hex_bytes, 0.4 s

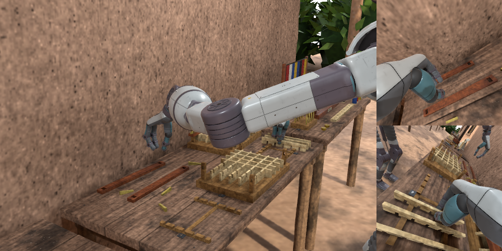R 486 714 2036, 0 100 0, -63 0 -77, 0, tips 22 45 152, 25 68 155, 9 54 85. L -118 581 1585, -1 100 0, 84 1 -55, 22, tips 21 -37 153, 30 -79 155, 6 -79 154. Base. Camera 754, 0 30 95, 100 0 0

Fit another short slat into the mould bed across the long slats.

81C8ED69A800800800FFF8008008008008008008008027C8800800800800800800CF6800800800800800800800800800800800800
